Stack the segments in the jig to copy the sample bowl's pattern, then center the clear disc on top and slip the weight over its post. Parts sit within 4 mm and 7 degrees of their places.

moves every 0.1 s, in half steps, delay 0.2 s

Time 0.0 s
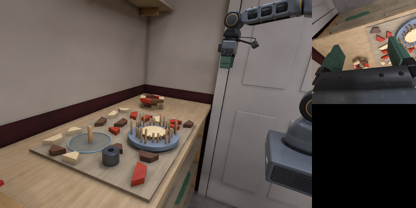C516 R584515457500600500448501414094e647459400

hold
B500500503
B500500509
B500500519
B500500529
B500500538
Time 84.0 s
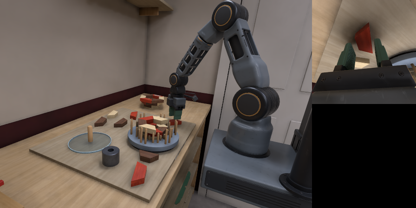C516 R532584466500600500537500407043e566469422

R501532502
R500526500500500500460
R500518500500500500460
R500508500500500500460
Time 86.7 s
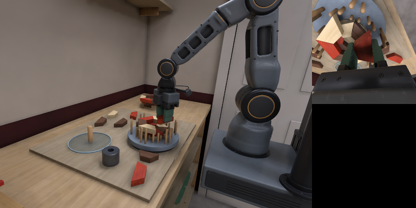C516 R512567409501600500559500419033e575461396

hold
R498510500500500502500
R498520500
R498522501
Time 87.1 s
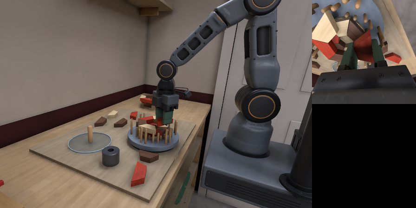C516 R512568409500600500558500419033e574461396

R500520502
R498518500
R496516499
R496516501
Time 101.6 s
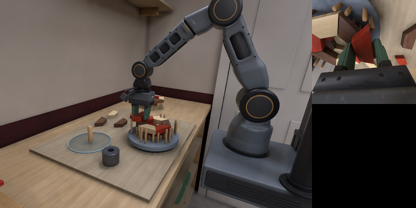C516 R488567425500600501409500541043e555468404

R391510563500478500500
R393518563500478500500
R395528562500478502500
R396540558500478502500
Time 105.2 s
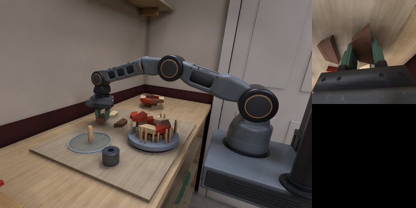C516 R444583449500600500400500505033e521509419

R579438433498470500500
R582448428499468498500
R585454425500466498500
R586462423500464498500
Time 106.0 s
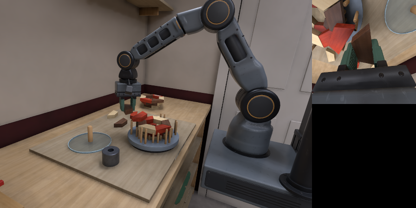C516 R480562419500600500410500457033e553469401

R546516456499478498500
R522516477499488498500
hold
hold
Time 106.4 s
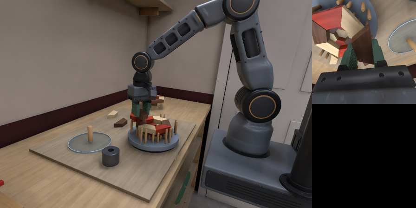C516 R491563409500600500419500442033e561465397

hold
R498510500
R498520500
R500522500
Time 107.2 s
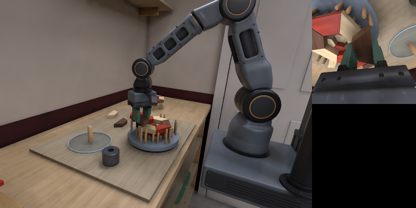C516 R491568409500600500419500442033e558466398

R500516502502500500510
R500510500
R500504500500500500500
R500502500
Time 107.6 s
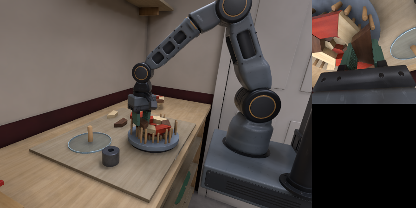C516 R491571409500600501419500442037e556467398

hold
hold
hold
hold
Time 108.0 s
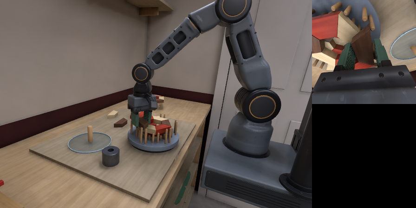C516 R491572409500600501419500442043e556467398

R500474500
R497450505498494500500
R482456530497468497500
R466476559493440494500
R456494573494428492500
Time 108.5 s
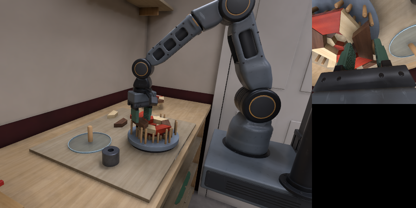C516 R490565410500600500422500438043e558466399

R458504574494426490500
R458510574496426491500
R458514576498426491500
R458514576501426490500
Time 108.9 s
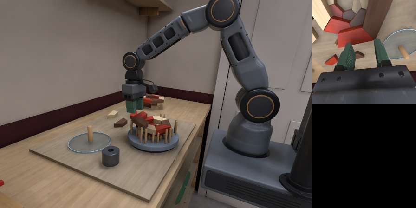C516 R481564426508600497465500406043e547473406

R458516576501426490500
R458518576502426490500
R457520578504426491500
R455520577506426491500
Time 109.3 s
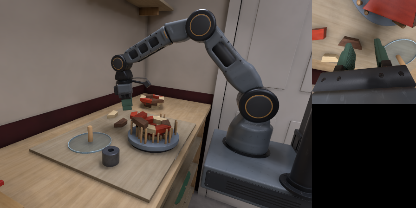C516 R471567443516599503520500402043e535485414

R455522579506426491500
R453526579508426492500
R451528580510426494500
R449530580511426497500
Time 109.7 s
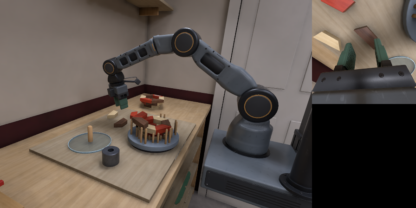C516 R462572460518597517569499428043e527499420

R450534576511428497500
R457536561509444498500
R468534543506462500500
R482520522504480501500
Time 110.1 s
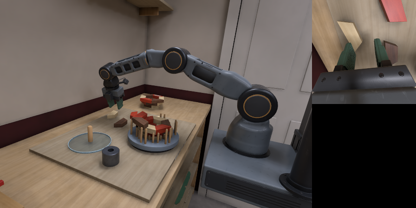C516 R451579476509595531596499473043e521515426

hold
R498500500
hold
hold
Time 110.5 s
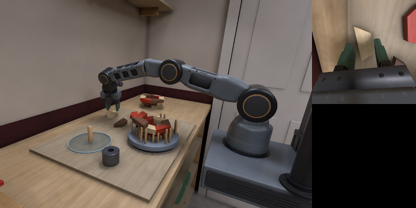C516 R448583481505594533599499486043e521520427

hold
R500514500
R500528500
R502532500
R502526499
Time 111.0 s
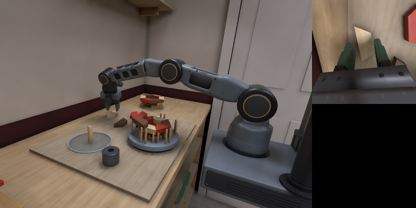C516 R448585481505594533599500486043e520521427

R500516500
R498508500
R500504500
hold
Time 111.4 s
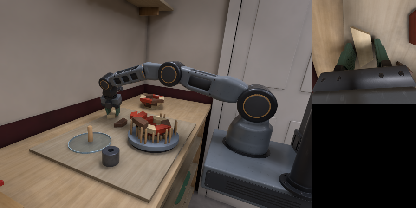C516 R448590481505594533599500486043e520523427

hold
R500500500502500500460
R500500500502500500460
R498500500500500500460
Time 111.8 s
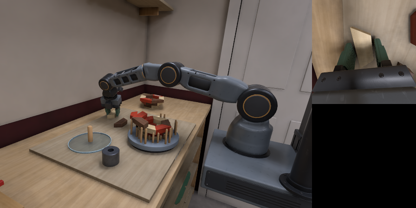C516 R448590480505594534599500486043e520523427

hold
hold
hold
hold
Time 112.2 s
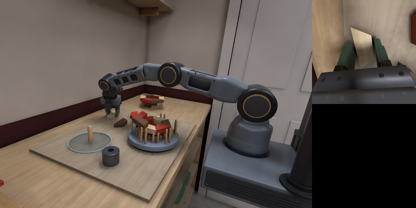C516 R448591480505594534599500486043e520523427

hold
R502500500500500500465
hold
hold
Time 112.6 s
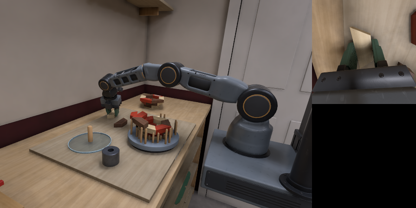C516 R448591480505594534599500486033e520523427

hold
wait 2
R510478492500506502500
R524452479498514501500
R548436459495528503500
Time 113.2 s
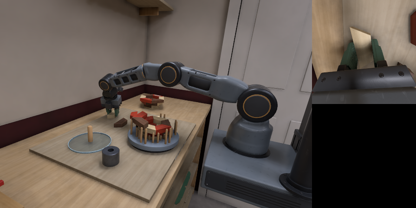C516 R449589480505594534599500484033e521520427

R569438441493544502500
R581440432491554502500
R587446427491558502500
R587450425494562500500
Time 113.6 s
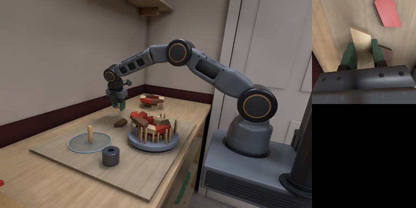C516 R462575469512596527590502456033e529496421

R588454423497564497500
R588458423497564495500
R590462422498566493500
R590468422500568492500
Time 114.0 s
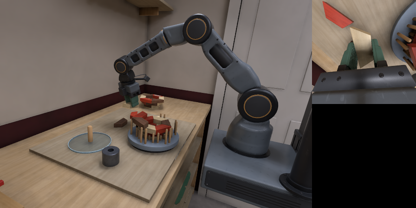C516 R482565453522596517560500420033e541479414

R585476425502564490500
R569492439502552492500
R548506457502536492500
R524508477500520494500
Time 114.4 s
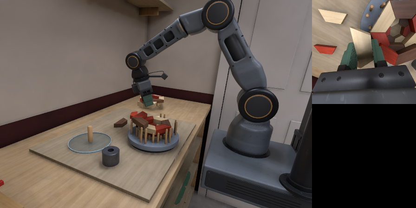C516 R500560437532595506518500402033e553470407

R508504494
hold
hold
R500510500
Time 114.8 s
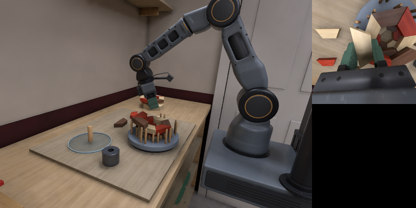C516 R503561435535594503510500400033e554469406

R500520502501500502500
R500522502
R500520500
R499518498
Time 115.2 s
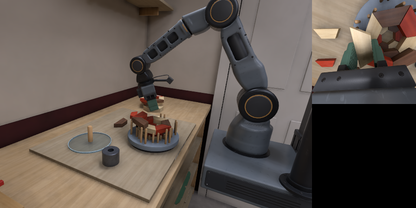C516 R503565435534594504510500400033e553470407

R497516497
R496516499
R498516500500500500510
R500512500
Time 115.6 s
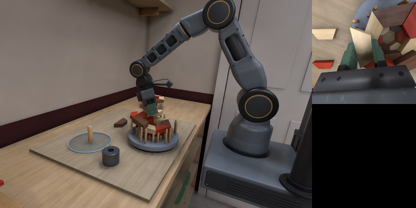C516 R503568434534594504510500400033e551471408

hold
hold
hold
hold
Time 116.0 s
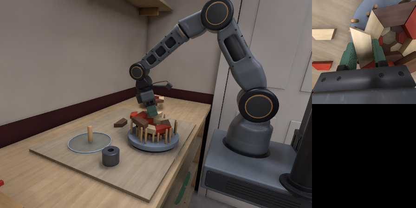C516 R503570434534594504510500400043e550471408

hold
hold
R498472501498498500500
R490450506498492501500
R462462519489468510500
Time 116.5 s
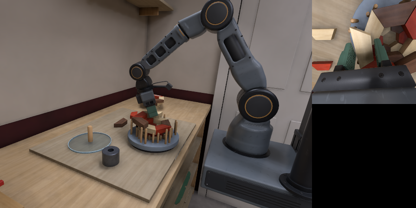C516 R502568434534594503510500401043e551471407

R431486534481442516500
R417506543479432519500
R415516542482430522500
R415526540486428523500
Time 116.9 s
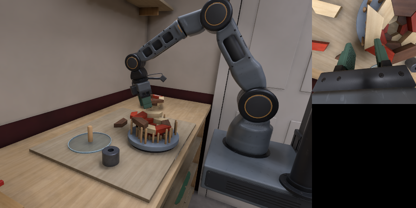C516 R490563441523597502546491411043e548473410

R415538540488428522500
R419558541493430521500
R428574537495438519500
R453574523497460514500
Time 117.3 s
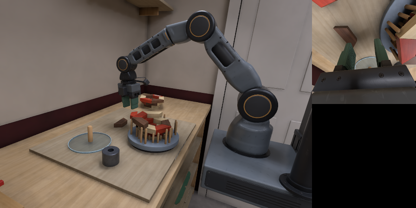C516 R471572449507600501586495449043e538483417

R477562511500480508500
R491534504
R498512500
hold
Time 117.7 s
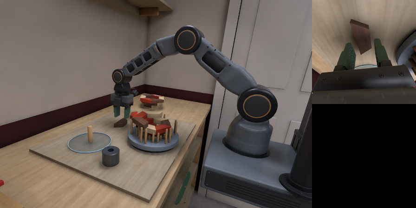C516 R465584452500600500594500467043e532492420

hold
R500514500
R500530502
R500534502
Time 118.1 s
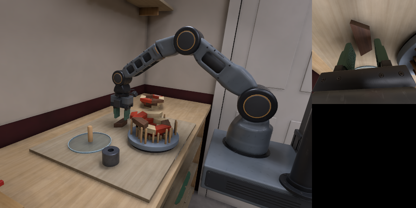C516 R465586452500600500594500467043e531492420

R500526500500500500460
R502516500500500500460
R500508500500500500460
R500504500
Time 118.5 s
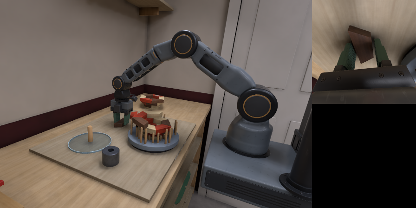C516 R465592452500600500594500467043e530495421

hold
R500500500500500500464
hold
hold
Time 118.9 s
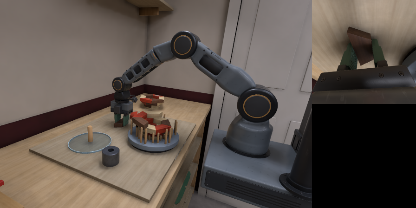C516 R465592452500600500594500467033e530495421

hold
R502470499500502500500
R507438496500508500500
R523412489500526500500
R540404481500546500500
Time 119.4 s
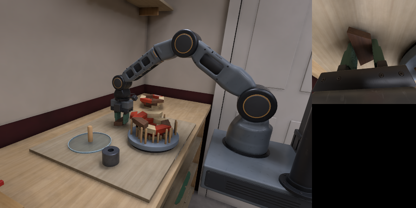C516 R465585452500600500593500464033e532491420

R554414473498564500500
R564434469498574500500
R566452467499578498500
R566466467499578498500
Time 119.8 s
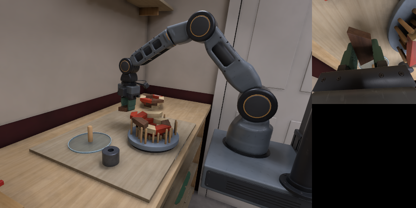C516 R476567447499600500568501427033e545477414

R566476467499580498500
R566484469499580498500
R566490469500578500500
R566494467500578500500
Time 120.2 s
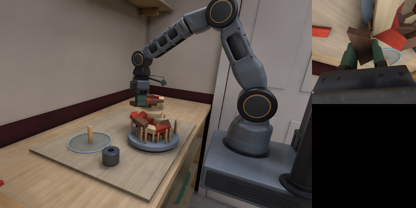C516 R490561440500600500515500401033e557468408

R566496467499578498500
R566500467499578498500
R564506469500578500500
R561510470500576500500
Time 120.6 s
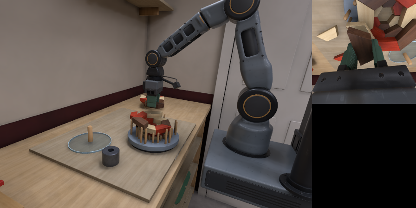C516 R505560433500600500457500410033e569462402

R552512476498562500500
R537514483498544500500
R519510490500524498500
R505504497500508498500
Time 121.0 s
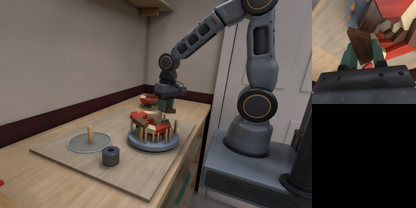C516 R516562428499600500421499439033e578460398

hold
hold
R500508500
R500516500
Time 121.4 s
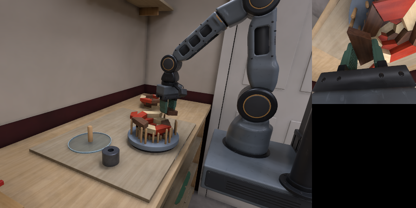C516 R517563428500600500419500442033e578460398

R500520500
R500520500
R498518501
R496516501
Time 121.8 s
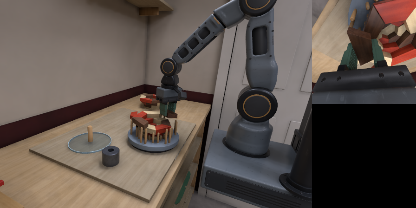C516 R517567428500600500419500442033e575461399

R496516501
R498516501500500500510
hold
R500502500
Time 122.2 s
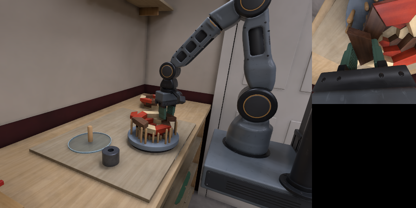C516 R516571428500600500419500442033e572462401

hold
hold
hold
R499472504
R493450513500504500500
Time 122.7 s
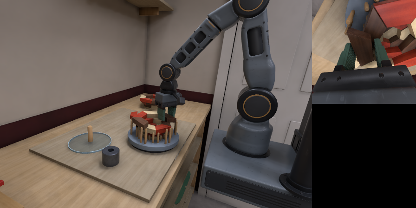C516 R516571428500600500419500442043e572462401

R468462545500516500500
R440486580500526500500
R428502597500532500500
R429508600500532500500
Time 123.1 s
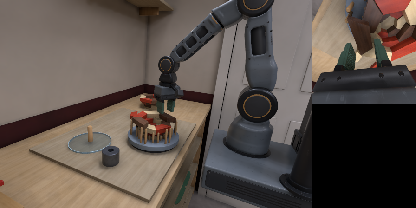C516 R512564435500600500414500449043e569463404

R430514598500532500500
R427522599502532500500
R428528597502532500500
R431534594501530502500
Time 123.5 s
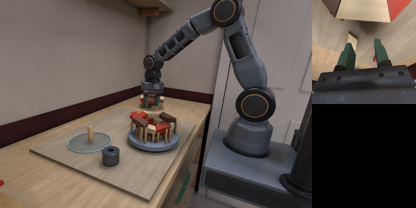C516 R495566456501600499404500471043e554472417

R434546590501530502500
R442558582500526500500
R459562556500518500500
R478556529502510500500
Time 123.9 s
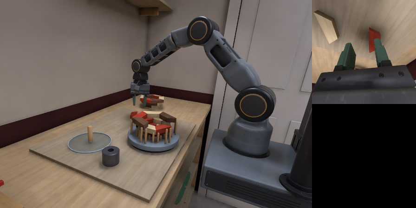C516 R481575476500600500400500493043e540490431

R491532512
R497512503
hold
hold
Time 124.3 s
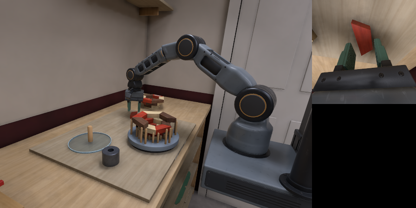C516 R476585482501600500400501500043e537497434

R498516500500502502500
R499530498
R500532498
R500526500500500500460
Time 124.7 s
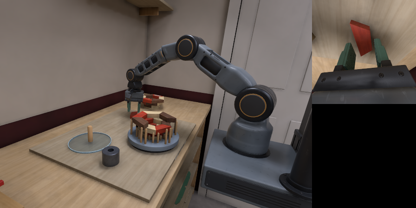C516 R476587482500600500400500501043e536498435

R500518500500500500460
R500508500500500500460
R500504500500500500461
R500502500
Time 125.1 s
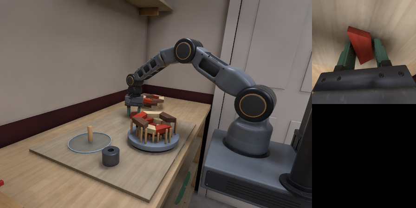C516 R476592482500600500400500501035e535500436

hold
hold
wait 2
R503472497
R507440489
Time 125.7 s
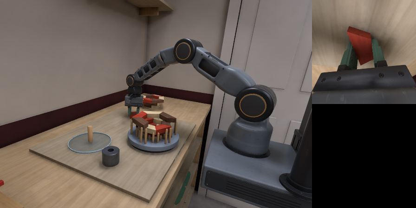C516 R476592482500600500400500501033e535500436

R519412466500506500500
R533406442500510500500
R546416423500512498500
R554432411500516498500
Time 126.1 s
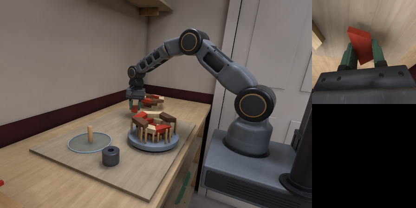C516 R480575475499600500400499505033e542486429

R558448401498518500500
R562458396498518500500
R562468394498518500500
R563476392499518498500
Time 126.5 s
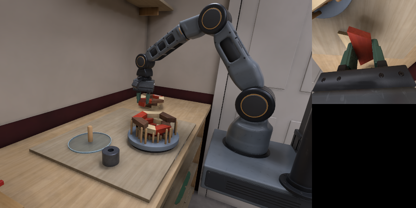C516 R493563454499600501401499517033e556470414

R565484391499518498500
R565492391498518500500
R563500390498520500500
R562508396498518500500
